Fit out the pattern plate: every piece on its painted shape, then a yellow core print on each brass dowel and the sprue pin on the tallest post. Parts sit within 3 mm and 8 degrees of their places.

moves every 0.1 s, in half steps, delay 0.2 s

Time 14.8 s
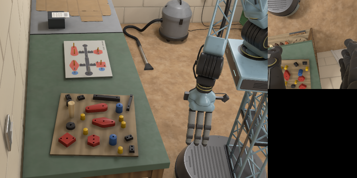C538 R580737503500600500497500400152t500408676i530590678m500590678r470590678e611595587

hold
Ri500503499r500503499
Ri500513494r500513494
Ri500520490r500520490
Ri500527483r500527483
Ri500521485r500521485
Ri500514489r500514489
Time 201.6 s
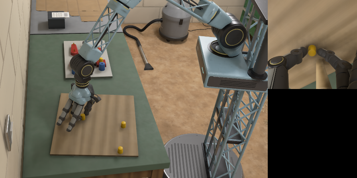C538 R463787562501600500440500420024t500475676i530619662m500522678r470622660e527632607

Rt500501499m500498499
Rt500503499i500503497m500495498r500500499
Ri500501499r500498501
Rt500504499i500499500m500495498r500498502
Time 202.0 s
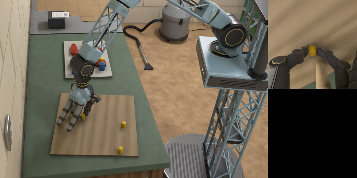C538 R463787562501600500440500420018t500478676i530619662m500520678r470622660e527632607

Rr500499500
hold
R500498500i500503498r500501499
R500486500
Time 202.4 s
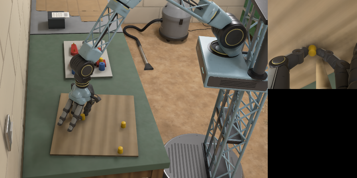C538 R463787562501600500440500420017t500479676i530613666m500519678r470615665e527632607

R500470500
R500442500
R500418504
R497406526502502500500
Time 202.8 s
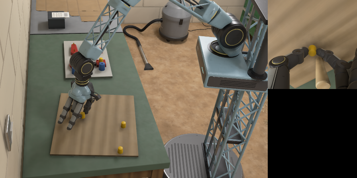C538 R463783562501600500440500420017t500479676i530616664m500519678r470613667e528630607

R491410553
R482426585e523458567
R477446605e516468577
R476464619e512478576
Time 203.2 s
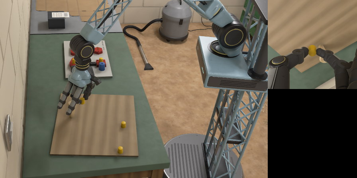C538 R462764569500600500440500420017t500479676i530616664m500519678r470613667e535619612

R476474621498502498500e509484570
R476484623e507492566
R474488625500502500500e505498564
R474494623e503502564
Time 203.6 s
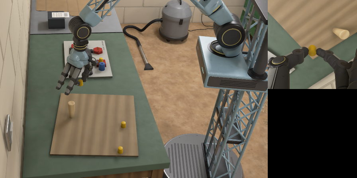C538 R457757594500600500439500421017t500479676i530616664m500519678r470613667e538614628

R474496623502502500500e501506564
R476500623e499510562
R476504623500502500500e497514560
R476506623500502500500e497518560
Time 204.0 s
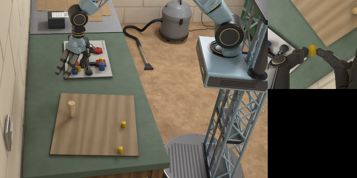C538 R451755620500600500438500421017t500479676i530616664m500519678r470613667e539614642

R474508623
R474510623
R476514623502502500500
R476516621
